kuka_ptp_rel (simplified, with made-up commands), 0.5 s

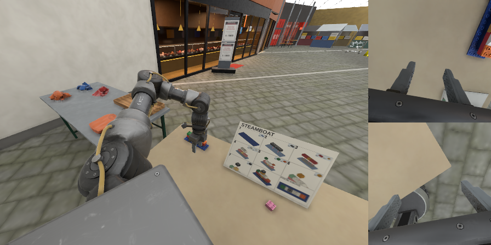R joints 107 52 -120 106 -71 5 142, 487 -398 163, 0 0 -100, 0 -100 0, 110. L joints 108 63 -123 114 -72 1 -114, 434 442 153, 1 0 -100, 95 30 1, 52. Torso joints 748. Base. Head 56 36. Camera 98 73 690, 45 67 -59, 83 -55 0

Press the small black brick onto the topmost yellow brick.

R: PTP_REL {A1 -0.39, A2 -0.06, A3 -0.07, A4 -0.05, A5 0.30, A6 -0.32, A7 0.03}
L: PTP_REL {A1 -1.43, A2 -3.49, A3 0.96, A4 13.12, A5 0.47, A6 -4.39, A7 15.90}
SET_torso({t1 3.3})
